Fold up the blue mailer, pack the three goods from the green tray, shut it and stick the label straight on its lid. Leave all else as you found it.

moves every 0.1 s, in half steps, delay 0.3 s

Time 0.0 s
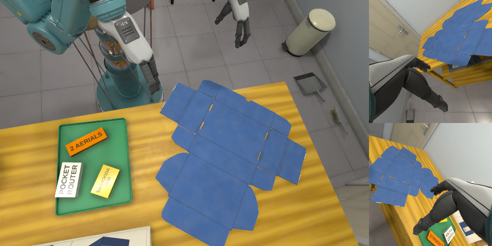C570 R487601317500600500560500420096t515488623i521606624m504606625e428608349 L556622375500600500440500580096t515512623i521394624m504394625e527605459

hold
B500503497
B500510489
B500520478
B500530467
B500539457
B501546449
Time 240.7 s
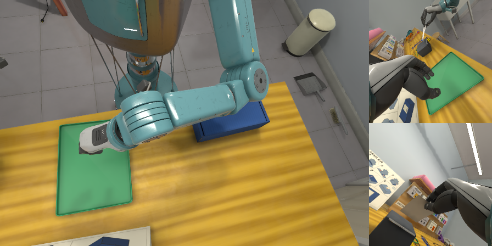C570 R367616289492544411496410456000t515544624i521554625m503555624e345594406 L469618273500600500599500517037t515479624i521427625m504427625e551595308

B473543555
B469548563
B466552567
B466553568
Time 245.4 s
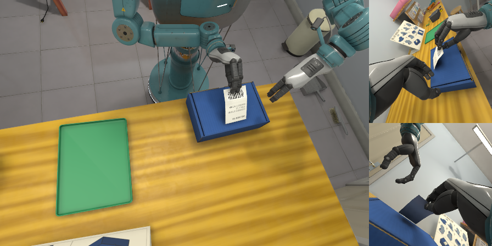C570 R556621319521542412510409459000t515543623i521553625m504554624e470630380 L589618317500600500578500562037t515479624i521427625m504427625e644595387

R498526504
R497530510t502515494
R497530514
R497528514
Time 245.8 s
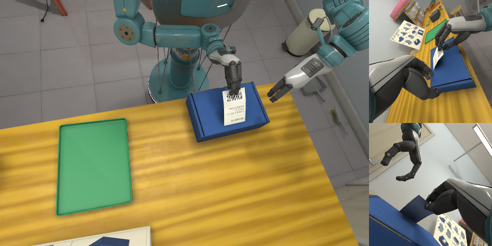C570 R555623318519542411509409459000t515543623i521553625m504554624e471630380 L589618317500600500578500562037t515479624i521427625m504427625e644595387

R497528512
R497518508
hold
hold
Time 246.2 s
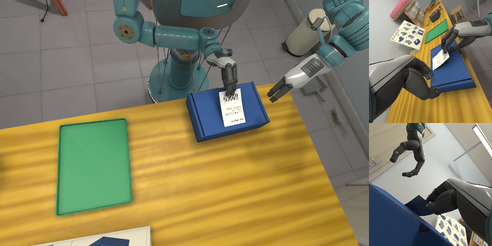C570 R555629321519542411509409459000t515543623i521553625m504554624e470631382 L589617317500600500578500562037t515479624i521427625m504427625e644595387

hold
L472512485
L442524468
R500500498 L428530461
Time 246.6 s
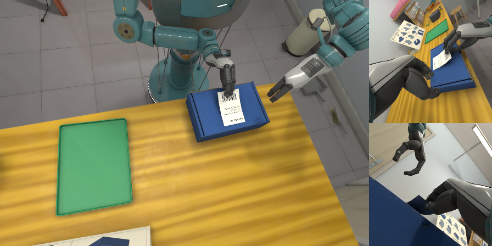C570 R554631321519542411509409459000t515543624i521553625m504554624e470631383 L589618317500600500578500562037t515479624i521427625m504427625e644595387

L430530461
L430530463
L430530461
L430530461
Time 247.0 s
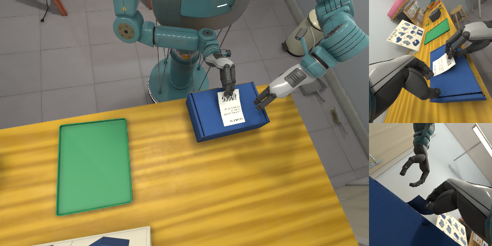C570 R554631321519542411509409459000t515543624i521553625m504554624e470631383 L578622311500600500578500562037t515479624i521427625m504427625e637597381

L436530464500498500500
L460530478
L485528493
L500528500
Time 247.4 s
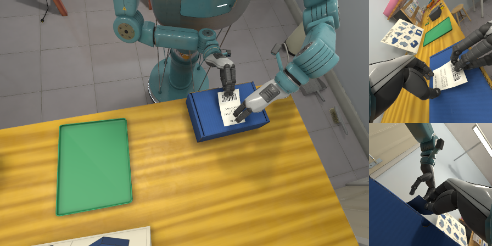C570 R554631321519542411509409459000t515543624i521553625m504554624e470631383 L563629303500600500578500562037t515479624i521427625m504427625e625598373

L502526500
L500518500
hold
Lt500499501i501499501
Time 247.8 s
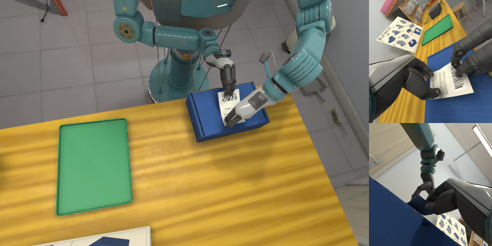C570 R555631321519542411509409459000t515543624i521553625m504554624e470631383 L560635301500600500578500563037t515479624i521427625m504427625e619600372

hold
Rt501511496i499490496m501495497
R500494498t500504499i500496499m500498499
R502490496t500499500i500501500m500501500 Li500498500
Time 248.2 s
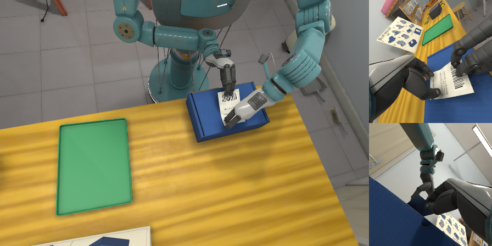C570 R554631321519542411509409459000t515543624i521553625m504554624e470631383 L560635301500600500578500563037t515480624i521428625m504427625e619600372

R501490494t500499500m500502500
R500494496t500498500i500502500m500502500
R500494496t500498500i500503500m500503500 Li500498500
Rt500493500i500506500m500506500 Lt500499500
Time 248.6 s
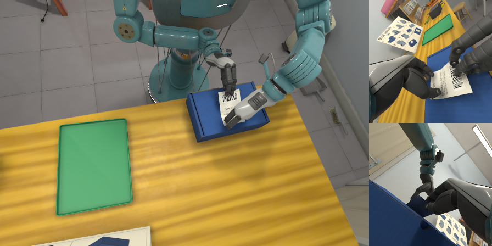C570 R555629321519542411509409459000t515542624i521554625m504555624e470631383 L560635301500600500578500563037t515480625i521428625m504427625e619600372

R500496498t500490500i500507500
Rt500489500m500504501
Rt500491500 Li500498501
hold
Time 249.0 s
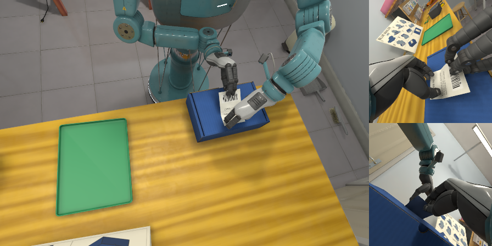C570 R555628320519542411509409459007t515537624i521558625m504560624e470631383 L560635301500600500578500563037t515480625i521427625m504427625e619600372

hold
R497502510e498500500
R494502523t500501500e495502507
R493498533t499503500e491504513 Li500497500
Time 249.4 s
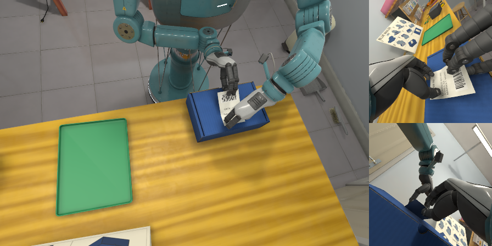C570 R555628320519542411509409459021t515527624i521562625m504562625e470631383 L560635301500600500578500563037t515480625i521427626m504427625e619600372

R492496539500500500500t499505499
R492498539t498506499 Lt499498499
R491498533t498506499 Lt498498499
R494500521t498505499 Li500501500
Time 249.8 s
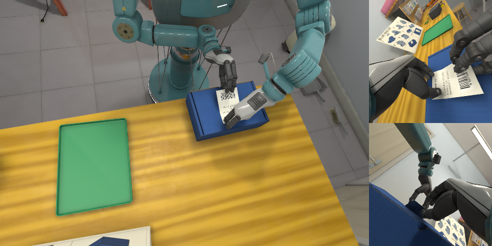C570 R554628324519542411509409459022t516526625i521562625m504562625e469631383 L559635301500600500578500563038t517480625i521427626m504427625e619600372

Rt499504499 Lt497500500
R500500502 Lt496501500i500501500
Lt496501501
Lt496502501i500501500
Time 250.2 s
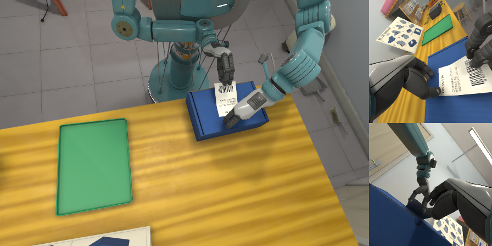C570 R552628330519542411508409459017t515530624i521562625m504562625e467632387 L559635301500600500578500563036t517478624i521426625m504427625e619601372

R502502496t500499501 Lt496502501i500502500
R503502490t501498501
R503502488
R503502490 Lt498502500
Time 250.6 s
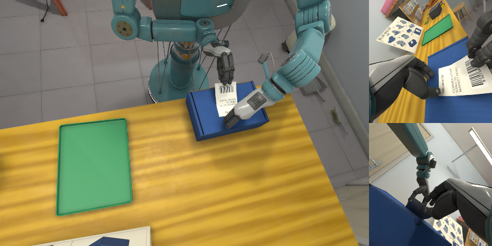C570 R552628330519542411508409459015t514533624i521562625m504562625e467632387 L559635301500600500578500563036t515478624i521426625m504427625e619601372

R503500492 Li500499500
R501500494 Lt499503500
hold
hold
